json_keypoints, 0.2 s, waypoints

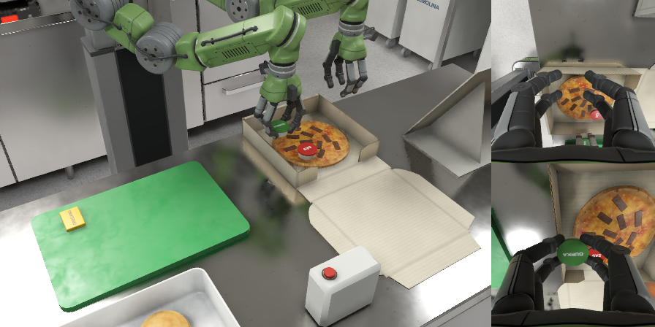R 479 161 90, 0 -1 -100, -1 100 -1, 22, tips 19 -20 146, 18 18 146, -18 21 146, -18 -22 146. L 439 381 120, 0 0 -100, 100 0 0, 34, tips 18 25 147, 18 -25 147, -18 -26 147, -18 25 147. Base. Camera 1296 -391 780, -67 38 -63, 49 87 0
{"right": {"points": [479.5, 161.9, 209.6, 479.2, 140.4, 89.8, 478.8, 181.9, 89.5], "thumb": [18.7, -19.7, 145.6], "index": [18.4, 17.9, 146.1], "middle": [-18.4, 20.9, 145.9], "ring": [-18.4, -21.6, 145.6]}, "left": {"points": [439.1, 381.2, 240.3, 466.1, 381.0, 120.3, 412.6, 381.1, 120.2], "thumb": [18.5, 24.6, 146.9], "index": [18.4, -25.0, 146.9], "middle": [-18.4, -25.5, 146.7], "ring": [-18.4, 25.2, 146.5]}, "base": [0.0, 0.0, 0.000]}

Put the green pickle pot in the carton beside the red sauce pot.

{"right": {"points": [471.7, 214.0, 179.6, 472.1, 200.2, 59.6, 471.6, 226.7, 59.5], "thumb": [17.7, -12.6, 143.6], "index": [19.4, 8.9, 143.5], "middle": [-17.4, 8.0, 141.9], "ring": [-17.4, -9.5, 142.6]}, "left": {"points": [439.5, 380.9, 240.3, 466.3, 381.0, 120.3, 412.5, 380.6, 120.3], "index": [18.4, -25.3, 147.0], "middle": [-18.4, -25.4, 146.8], "ring": [-18.4, 25.1, 146.6]}, "base": [0.1, -0.2, 0.000]}
